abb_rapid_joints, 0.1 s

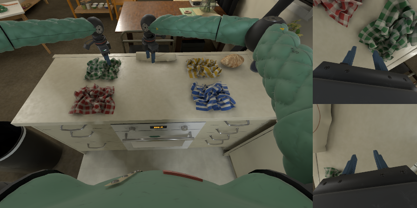R joints 86 20 -96 84 -93 82 -60, 850 38 1068, 0 0 -100, -83 -56 0, 50. L joints 91 49 -104 92 90 -77 -15, 842 320 1058, 1 0 -100, 85 52 1, 50. Torso joints 832. Base. Head 0 55. Camera 133 2 1583, 57 0 -82, 0 -100 0
T_ROB_R: MoveAbsJ [86.5,19.9,-96.0,83.5,-93.1,82.3,-60.1], vmax, fine, tool0;
T_ROB_R: g_MoveTo 49.8;
T_ROB_L: MoveAbsJ [91.2,48.8,-103.8,92.3,89.7,-76.6,-14.9], vmax, fine, tool0;
T_ROB_L: g_MoveTo 49.7;
Set_torso [832.5];
Set_base [0.0,0.0,0.0];
Set_head [-0.1,54.9];

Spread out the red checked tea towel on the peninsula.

T_ROB_R: MoveAbsJ [86.1,18.6,-96.0,87.2,-93.3,82.2,-62.7], vmax, fine, tool0;
T_ROB_L: MoveAbsJ [91.1,53.4,-103.7,97.3,88.8,-77.1,-6.5], vmax, fine, tool0;
